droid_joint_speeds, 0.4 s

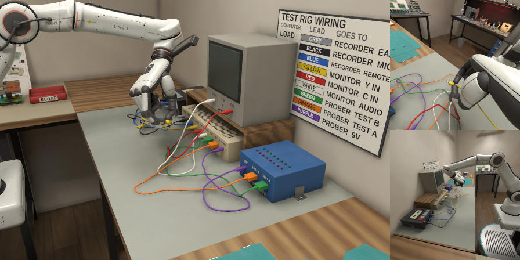R joints 1 29 74 -81 132 116, 600 -173 147, 15 -36 -92, -93 -38 0, 0, tips 25 54 154, 26 78 156, 9 64 88, -15 61 79, -31 60 72. Torso joints 404. Base. Camera 299 -1013 519, 39 83 -40, 90 -43 0

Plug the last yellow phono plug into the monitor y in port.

[0.05, 0.01, -0.04, 0.00, -0.07, -0.06, 1.00, 0.000, -0.016, 0.010, -0.002, 0.015, 0.011, 0.000, 0.000, 0.004, -0.001, 0.003, -0.002, -0.002, 0.002, -0.003, 0.000, 0.000, 0.000, 0.000]
